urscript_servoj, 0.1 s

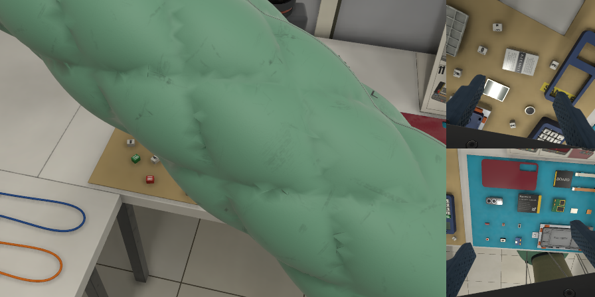R joints 92 20 -70 113 -80 108 -85, 593 81 1110, 0 0 -100, 0 -100 0, 110. L joints -49 130 31 106 110 -61 33, 751 403 900, 0 0 -100, -8 -100 0, 79. Torso joints 580. Base. Camera 98 547 1458, 64 -7 -77, -8 -100 2
servoj([1.6044, 0.3492, -1.2162, 1.9809, -1.3974, 1.8922, -1.4772]) # right
rq_move(0) # right
servoj([-0.8524, 2.2751, 0.5486, 1.8441, 1.9199, -1.0569, 0.5797]) # left
rq_move(72) # left
set_torso([0.580])
set_base([0.000, 0.000, 0.0000])

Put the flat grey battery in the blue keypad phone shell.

servoj([-0.8698, 2.2834, 0.5485, 1.8332, 1.9184, -1.0524, 0.5689]) # left
